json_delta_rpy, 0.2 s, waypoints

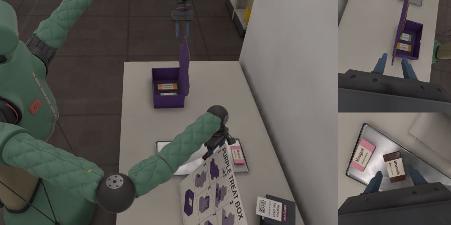R 931 -95 60, 14 -11 -98, -61 -79 0, 71. L 749 519 264, 8 -55 -83, -99 -15 0, 40. Base. Camera 728 -913 1103, -1 71 -71, 100 6 5

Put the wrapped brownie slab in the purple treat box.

{"right": {"position": {"x": -1.3, "y": 2.7, "z": -22.2}, "rotation": {"roll": -0.1, "pitch": 0.1, "yaw": -1.3}}, "base": {"forward": 0.1, "left": 0.0, "turn_left": 0.0}}
